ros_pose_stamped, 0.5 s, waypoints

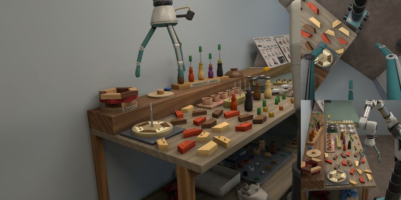R 411 132 299, 0 0 -100, 0 100 0, 175, tips 0 -96 200, 83 48 200, -83 48 200. Base. Camera -88 832 403, 62 -75 -22, -78 -62 -7
pose: {position: {x: 0.4113, y: 0.1316, z: 0.2987}, orientation: {x: 0.000, y: -1.000, z: 0.000, w: 0.001}}
gripper: {position: 0.1749}
thumb: {thumb_x: 0.0000, thumb_y: -0.0962, thumb_z: 0.1996}
index: {index_x: 0.0832, index_y: 0.0480, index_z: 0.1996}
middle: {middle_x: -0.0832, middle_y: 0.0480, middle_z: 0.1996}
base: {forward: 0.0000, left: 0.0000, turn_left: 0.000}

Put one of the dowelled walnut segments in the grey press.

pose: {position: {x: 0.4036, y: 0.0779, z: 0.2725}, orientation: {x: 0.060, y: -0.998, z: -0.002, w: 0.009}}
gripper: {position: 0.1491}
thumb: {thumb_x: 0.0000, thumb_y: -0.0800, thumb_z: 0.1997}
index: {index_x: 0.0688, index_y: 0.0403, index_z: 0.1999}
middle: {middle_x: -0.0688, middle_y: 0.0403, middle_z: 0.1999}
base: {forward: 0.0000, left: -0.0001, turn_left: 0.000}
